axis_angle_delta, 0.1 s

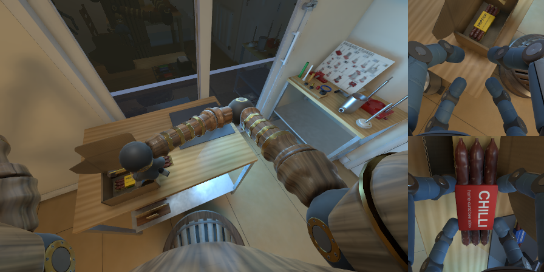R 404 196 154, 34 17 -93, 84 -51 21, 77, tips 0 -49 178, 49 1 178, 2 48 178, -49 -1 178. L 247 526 310, 50 -50 -71, -15 -85 50, 50, tips 0 35 179, 35 0 179, 0 -35 179, -34 0 178. Base. Camera 108 -6 756, 58 -8 -81, -13 -99 0

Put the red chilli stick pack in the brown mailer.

right position: -0.9 5.1 -0.4; rotation: -0.61 0.79 -0.08 4.0; gripper: 6.2; thumb: 0.0 0.8 -0.2; index: -1.2 -0.8 -0.4; middle: -0.6 -1.0 -0.3; ring: 1.0 0.7 -0.3
left position: 0.0 0.0 0.0; rotation: -0.71 -0.41 -0.57 0.1; gripper: 5.0; thumb: 0.0 0.0 0.0; index: 0.0 0.0 0.0; middle: 0.0 0.0 0.0; ring: 0.0 0.0 0.0
base: 0.0 0.0 0.0
